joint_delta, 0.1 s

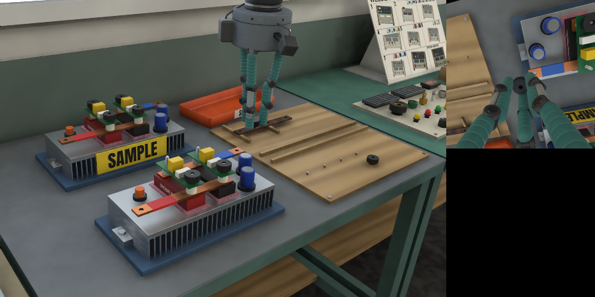R joints 30 50 33 101 -14 54 -34, 260 -448 149, 0 1 -100, 87 50 0, 23. Torso joints 803. Camera 829 139 494, -58 -68 -45, -78 63 6

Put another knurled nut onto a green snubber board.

R484447518439490549551495
